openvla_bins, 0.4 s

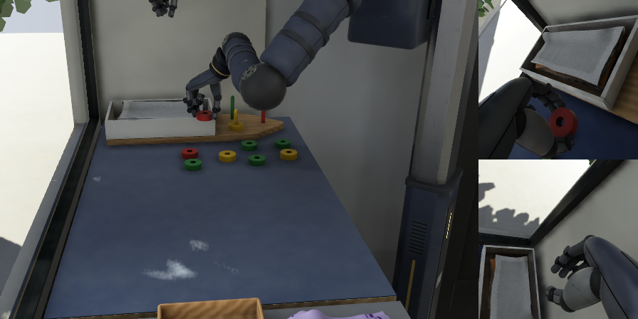R -205 -407 1555, -1 92 40, -90 -19 40, 20, tips 15 29 124, 21 64 125, 4 65 125, -13 65 121, -28 66 109. L -95 -128 1539, -1 92 40, 89 19 -41, 40, tips 15 -17 125, 24 -72 125, 6 -72 125, -10 -40 65, -21 -39 59. Base. Camera 1544, 1 -92 -40

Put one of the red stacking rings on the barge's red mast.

128 128 128 128 128 128 53 128 128 128 128 128 128 128 128 128 128 128 128 128 128 128 163 114 150 128 135 130 100 128 128 128 128 128 128 128 128 128 128 128 128 128 128 128 128 128 128
